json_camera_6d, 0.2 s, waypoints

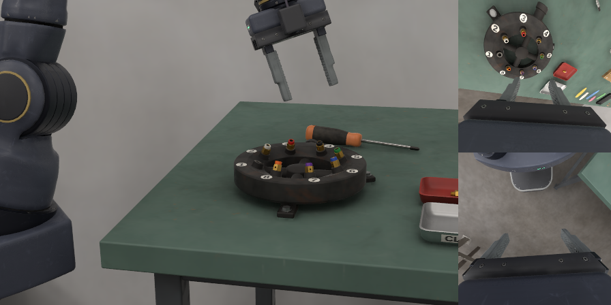R -311 -88 679, 2 95 30, 89 -16 43, 110. L 116 -98 1112, 32 94 7, 94 -33 8, 60. Camera 408, -2 -95 -30
{"right": {"position": [-0.311, -0.088, 0.679], "rotation": [-0.455, -0.260, 0.852, 0.890, -0.157, 0.428], "gripper": 0.110}, "left": {"position": [0.116, -0.098, 1.112], "rotation": [-0.101, -0.035, 0.994, 0.941, -0.327, 0.084], "gripper": 0.060}}

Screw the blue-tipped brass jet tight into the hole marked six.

{"done": true}
